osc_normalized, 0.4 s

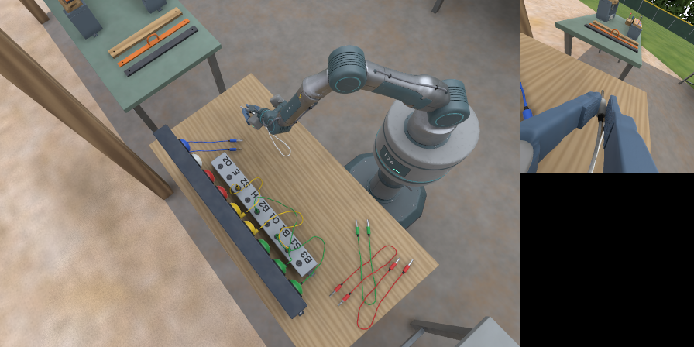R 482 -575 112, 5 -85 -53, -99 -12 10, 11. Base. Camera 836 157 1382, -15 -33 -93, -78 61 -9

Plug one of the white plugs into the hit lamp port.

[0.030, 0.275, 0.254, 0.316, 0.096, 0.313, 0.99, 0.000, 0.000, 0.000]
